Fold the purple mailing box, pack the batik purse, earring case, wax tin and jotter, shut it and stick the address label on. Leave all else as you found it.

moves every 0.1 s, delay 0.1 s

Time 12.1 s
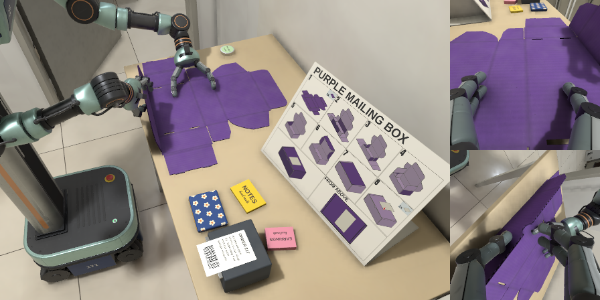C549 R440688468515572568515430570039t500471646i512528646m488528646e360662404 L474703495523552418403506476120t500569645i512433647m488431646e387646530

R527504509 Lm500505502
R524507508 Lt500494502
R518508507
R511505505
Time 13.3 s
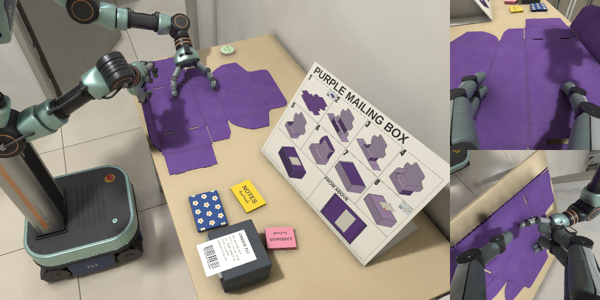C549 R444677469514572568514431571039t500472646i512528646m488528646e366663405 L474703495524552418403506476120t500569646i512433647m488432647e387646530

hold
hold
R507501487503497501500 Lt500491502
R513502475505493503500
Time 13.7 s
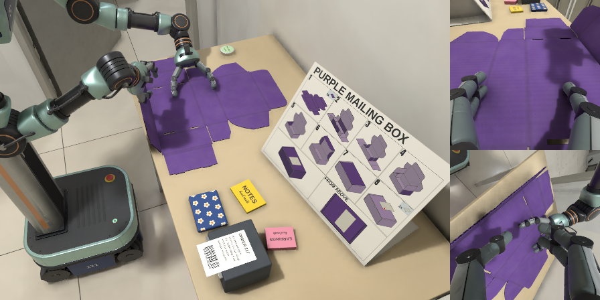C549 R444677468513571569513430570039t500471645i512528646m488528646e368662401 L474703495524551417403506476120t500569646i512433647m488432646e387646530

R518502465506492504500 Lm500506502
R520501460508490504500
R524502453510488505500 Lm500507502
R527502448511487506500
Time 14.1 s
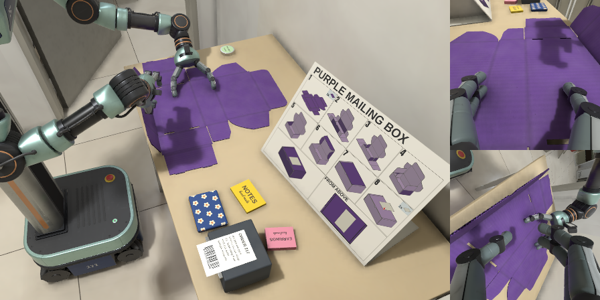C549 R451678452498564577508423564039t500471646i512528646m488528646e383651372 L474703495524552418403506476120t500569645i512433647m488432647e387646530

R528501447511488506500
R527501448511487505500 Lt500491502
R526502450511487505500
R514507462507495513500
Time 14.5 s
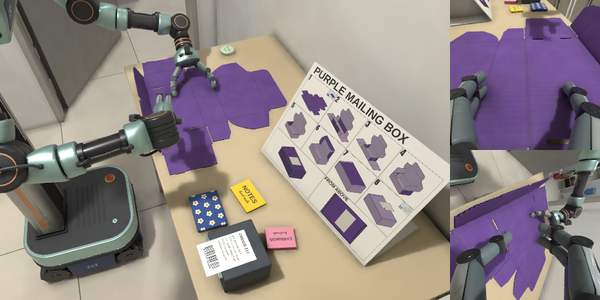C549 R462678430479550584504414552039t500471646i512528646m488528646e397643366 L474703495524552418403506476120t500569645i512433647m488432647e387646530

R496515479499507525500
R483521490493515533500 Lt500490502
R479523493492517536500
R479523492492518537500
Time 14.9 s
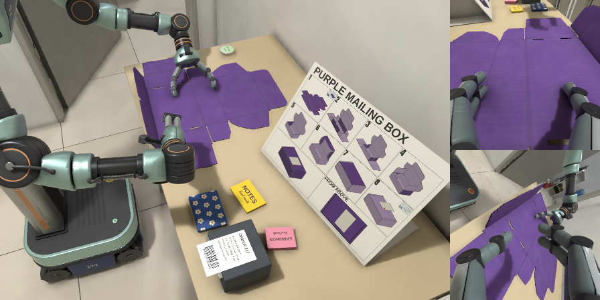C549 R459683423474544586539423551039t500471646i512528646m488528646e396643366 L474703495524552418403506476120t500569645i512433647m488432647e387646530

R481523493492518536500 Lt500490503
R485521505494514529500 Lm500508502
R490519525499507517500 Lt500489503
R502511532504502508500
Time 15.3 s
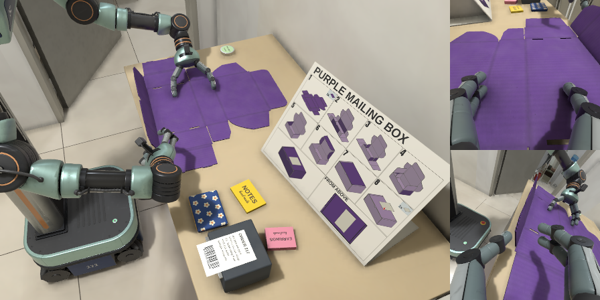C549 R451692423474539588578454544039t500471646i512528646m488528646e391647369 L474703495524552418403506476120t500569645i512433647m488432646e387646530

R516500523507501504500
R525493516506500502500
R527492516t500499500i500501500m500501500
R525492522t500495500i500505500m500505500
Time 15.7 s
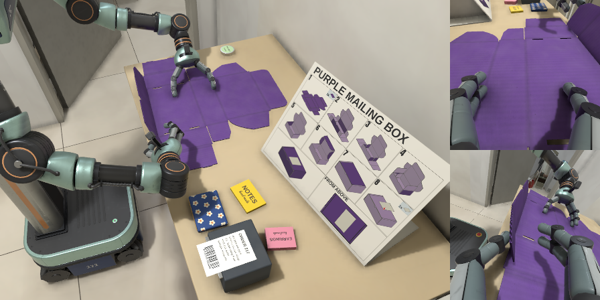C549 R457692433472531591580455539040t500470646i512528646m488528646e400650379 L474703495524552418403506476120t500569645i512433647m488432646e387646530

R520491527t500498500i500502500m500502500 Lm500509502
R512491529t500491499i500509500m500509500
R506491530i500505500m500505500 Lt500488503
R500493528t500490499i500509500m500509500
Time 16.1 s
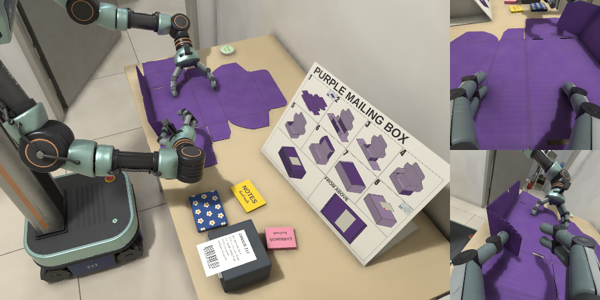C549 R464689443472531591580455540055t500462645i512534646m488534646e404651386 L474703495524552418403506476120t500569645i512433647m488432646e387646530

R495495526t500492499
R491498523t500489499i500510500m500510500
R488500519t500488500i500507500m500507500
R485502515t500489500i500509500m500509500
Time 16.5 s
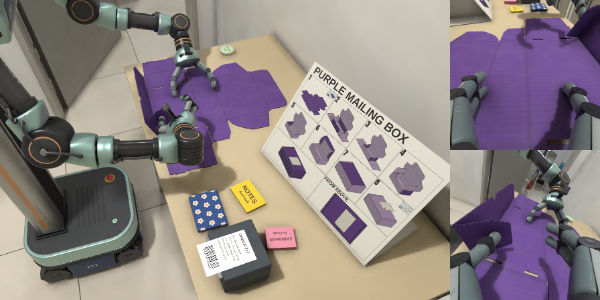C549 R462687453472531591580455540076t500450644i512543647m488543647e400654390 L474703495524552418403506476120t500569645i512433647m488432646e387646530

R483505511t500491500i500503500m500503500 Lt500487503
R498503500t500500501i500502500m500502500
R520498486t500504501i500499500m500499500
R527491470t500516501i500495500m500495500
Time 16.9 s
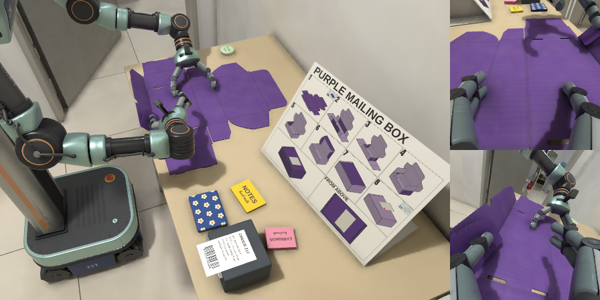C549 R459688455472531591580455540088t500443645i512548647m488548647e400654390 L474703495523552418403506476119t500569645i512433647m488432646e388646530

R515486459t500516500i500494500m500494500 Lm500510503
R496480462t500512500i500488500m500488500
R485472473t500507500i500488500m500488500
R485476488t500504500i500495500m500495500 L497508500t500487503
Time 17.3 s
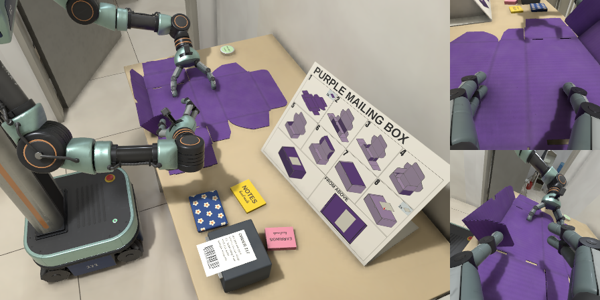C549 R462681441472531591580455540063t500459646i512539647m488539647e400649377 L474703495524552418403506476119t500569645i512433647m488432647e387646530

R493488497t500504500i500495500m500495500 L498501500t500487503
Rt500505500 L499493500
Rt500506500i500496500m500496500 L500485500501499498500i500501500m500507502
R505500507499503500500t500512500i500489500m500489500 L503481506504501495500t500496499i500509500m500497499
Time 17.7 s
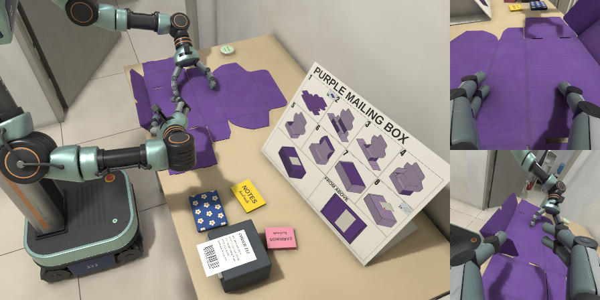C549 R460677439472531591580456540051t500464646i512533647m488533647e398648374 L474702495524553419403506476105t500558648i512433647m488440649e384648529

R515502517496508500500t500512500i500489500m500489500 L509483516510504492500t500497498i500512500m500493498
R525505526493511500500t500503499i500497499m500497499 L515487523514505489500t500497498i500511500m500493498
R530506530492512500500t500509497i500493498m500493498 L519490527515506488500t500496499i500511500
R530506529493512500500t500503500i500498500m500498500 L519491527515506488500t500495499i500512500
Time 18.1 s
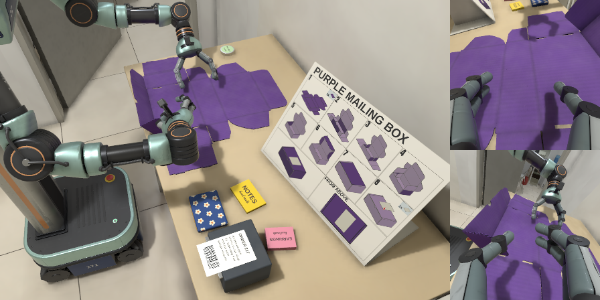C549 R468678446482537591584458533033t500474645i512524646m488524646e400651381 L479696501527561426404521483097t500553646i512445647m488434647e387646530

R529505528493512500500t500509498i500493499m500493499 L518490526515506488500t500495500i500512500
R528505527493512500500t500512497i500491498m500491498 L517490525515506488500t500496500i500512500
R528505527492512500500t500501500i500499500m500499500 L517490525515506488500t500496500i500512500
R528505528492512500500t500494503i500504502m500504502 L517490525515505488500t500496500i500512500
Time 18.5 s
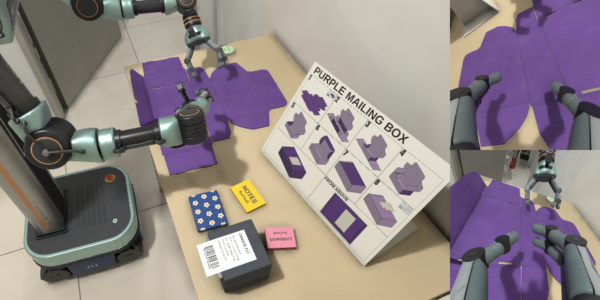C549 R482682459498547588590462522013t500486643i512516645m488516645e405653392 L488692514532572438409541500083t500547646i512462647m488433647e391642533

R529505529493512500500t500492503 L517490525515505488500t500496500i500510500
R528505528493512500500i500503501m500503501 L518490525515506489500t500495500i500505500
R528505528492512500500 L518491525516506489500t500495500i500504500
R529505528492512500500 L517491525516506488500t500495500
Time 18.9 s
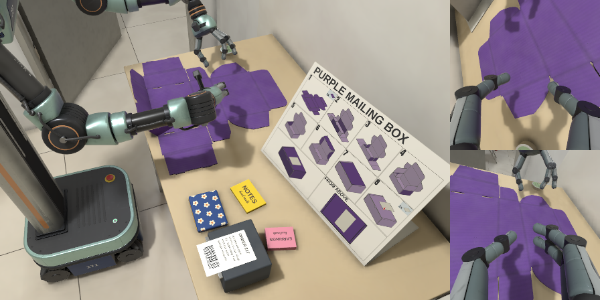C549 R493684469511554583593464512025t500478645i512521647m488521647e410653405 L495689523539577450416552515074t500543646i512470647m488433647e395638535

R528505528493512500500 L516491525515505488500t500495500
R528505528493512500500 L517490525515505488500t500489500
R528505528492512500500 L517491525515506488500t500497499i500503499m500503501
R521503521494509500500 L512493518511504491500t500491498i500508498m500511502
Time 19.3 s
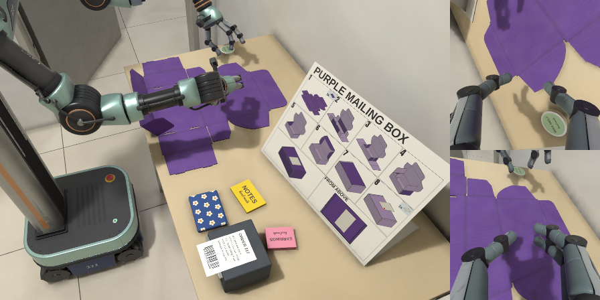C549 R508687482525564573594466498026t500478646i512521647m488521647e416650419 L504686535550579465430561537063t500533646i512473647m488433647e397636537

R509501510 L505496509506502496500t500495500i500499500m500508500
Lm500509499
Li500496501m500508499
Lm500510499
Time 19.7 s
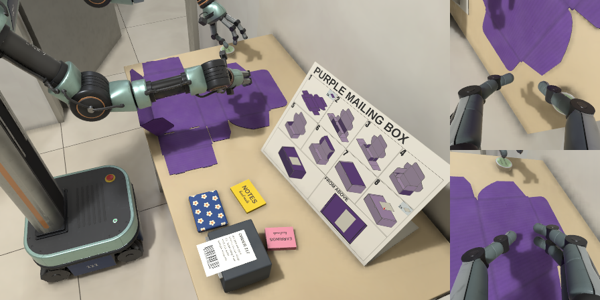C549 R510688484527566570594466496026t500478646i512521647m488521647e417649422 L506685538552579468433561541053t500529646i512473646m488444647e397635538

Lm500511500
Lm500511500
R498499500 Lm500512500
Lm500512500
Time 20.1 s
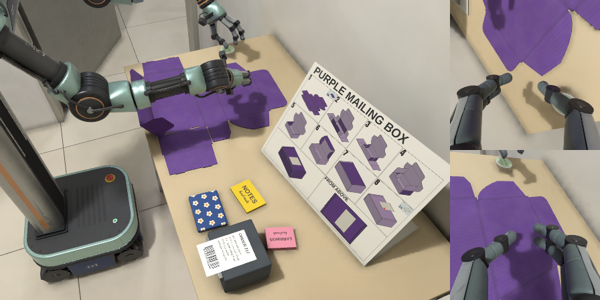C549 R510688484527566570594466496026t500478646i512521647m488521647e417649422 L506685538552579468433561541047t500529646i512473647m488457647e397635538

Lm500512500
Lt500496499i500503500m500502500
Lt500490497i500508498m500504499
R499502500 L498501500t500501500i500499500m500505500
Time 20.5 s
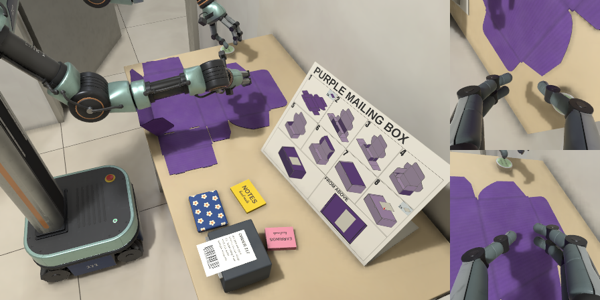C549 R510688484528566570594465496026t500478646i512521647m488521647e417649422 L506685537552579468433561541039t500526645i512474647m488467647e397635538

R502512501 L496509499m500505500
R505523503 L494518499
R507529504 L493523498
R507528503 L494522499
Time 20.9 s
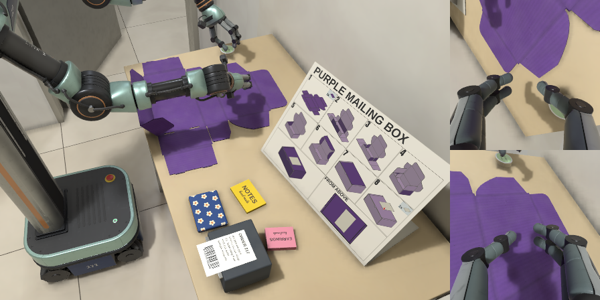C549 R512694485527565570594466496026t500478646i512521647m488521647e420647423 L505690537552579468432561541039t500528645i512473647m488472647e396637538

R504525501 L495520499
R500520500 L497517499
R498511499 L498513499
R498510498t500497501 L500510500
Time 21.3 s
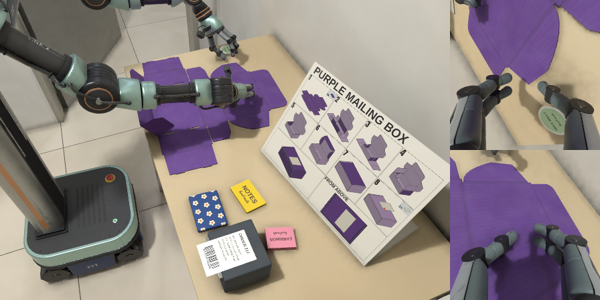C549 R513702486528565571594465495022t500482644i512521647m488521647e423643425 L503698537553579468433562541039t500528646i512472647m488472647e396636538

R500509498498501500500t500494502 L501506500
Rt500493503 L502502498
Rt500493503 L503501492
Rt500492503 L504500487
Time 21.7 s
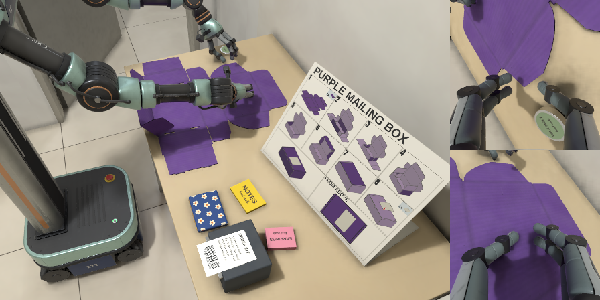C549 R513702486528565571594465495022t500482644i512521647m488521647e423643425 L503700536553579468433562541039t500528645i512472647m488472647e398635538

Rt500491504 L504500488t500501500
Rt500491504 L503499492
Rt500490504 L502499493
Rt500489504 L501498493
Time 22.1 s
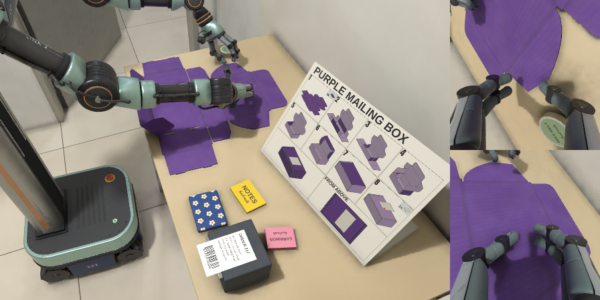C549 R514702486528565571594465495023t500481644i512521647m488521647e423643425 L504700534553579469433561542042t500531646i512472647m488472647e398634536

L501495494
Rt500489503 L500493496t500496500
Rt500488503 L498495504t500494499
L496501510t500493499
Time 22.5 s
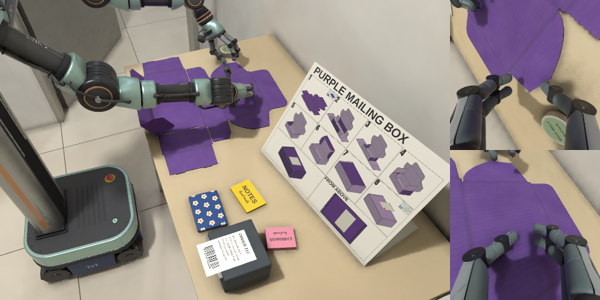C549 R514702486528565571594465495024t500480645i512521647m488521647e424643425 L504698533553579469433561542044t500533646i512472647m488472647e398635536

Rt500488503 L497506511
Rt500488503 L498509506t500499500
Rt500488503 L500506502t500502500
hold
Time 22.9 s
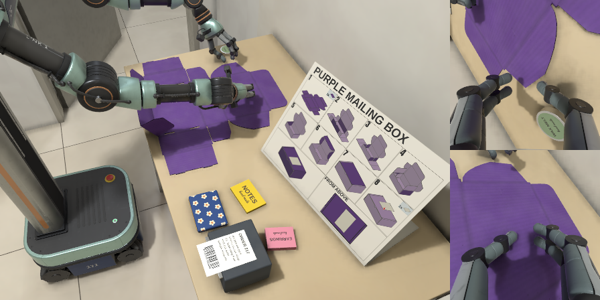C549 R514702486528565571594465495025t500479645i512521647m488521647e424643425 L503700536552579468433561541038t500527645i512472647m488472647e397635538

Rt500487503 L501500500
L501500498
L502500493
L503500489t500502501
